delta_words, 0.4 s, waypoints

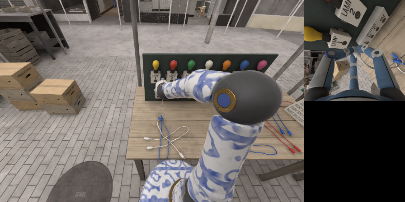R 66 478 601, 3 54 84, -3 84 -54, 10, tips 0 -10 145, 13 4 146, -14 5 146. Base. Head 0 46. Camera 775, 0 72 70, 100 0 0

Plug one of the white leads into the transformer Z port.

R right 30 up 109 away 15 tipaway 1 cw 10 close 10t500503499i490498496m510497495 B500500500
